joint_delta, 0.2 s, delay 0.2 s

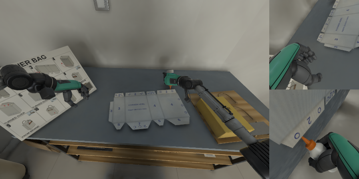R joints 45 33 -32 76 54 -30 -99, 732 -249 48, 88 -28 -37, 20 95 -23, 2, tips 15 34 123, 21 53 124, 4 49 122, -12 53 120, -27 88 110. L joints 62 83 -57 124 81 -52 7, 467 248 127, -2 -2 -100, -83 56 1, 40, tips 15 -19 124, 21 -75 125, 4 -74 125, -13 -75 122, -27 -77 109. Torso joints 196. Base. Head 0 34. Camera 169 0 495, 71 0 -70, 0 -100 0

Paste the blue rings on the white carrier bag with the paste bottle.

R402571547627454495585498t501511497i499492497m500500501r500497499l500501499 L500500500500500500500499t500500500i500500500m500500500r500500500l500499500 B500500500
